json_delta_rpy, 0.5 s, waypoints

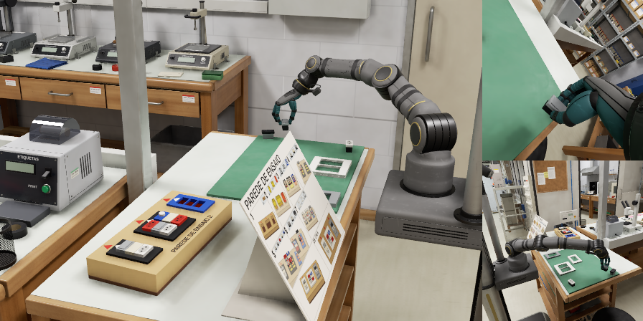R 561 -329 82, 0 0 -100, 93 36 0, 19, tips 13 24 104, 17 55 105, 3 56 105. Base. Camera 19 1708 793, 30 -88 -38, -95 -32 0

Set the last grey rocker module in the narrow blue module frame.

{"arm": {"position": {"x": -0.3, "y": 1.6, "z": 0.0}, "rotation": {"roll": 0.2, "pitch": 0.0, "yaw": 0.0}, "grip": 0.05, "thumb": {"thumb_x": 0.7, "thumb_y": 9.2, "thumb_z": -2.4}, "index": {"index_x": -0.2, "index_y": -6.5, "index_z": -1.6}, "middle": {"middle_x": 0.1, "middle_y": -3.3, "middle_z": -1.0}}, "base": {"forward": 0.0, "left": 87.0, "turn_left": 0.0}}
